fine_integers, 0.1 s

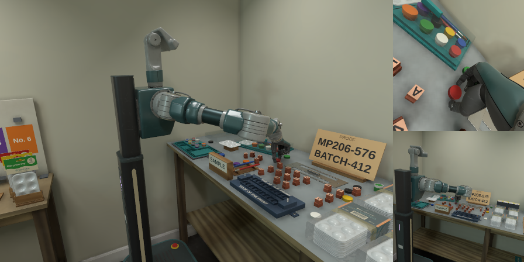R 611 -207 15, 0 0 -100, 94 34 0, 24, tips 15 20 125, 16 73 125, 7 43 74, -10 40 66, -21 39 60. Base. Camera -270 -1091 488, 42 87 -25, 90 -44 -4
61066,-20685,1492,-18073,-25681,-13,2351,1469,1989,12477,1555,7346,12533,652,4336,7406,-960,3985,6599,-2108,3896,5962,0,0,0

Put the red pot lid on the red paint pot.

61037,-20674,1361,-18071,-25674,-15,1608,1478,2588,12478,1455,6946,12533,652,4339,7419,-965,3981,6586,-2086,3890,5968,-16,18,0
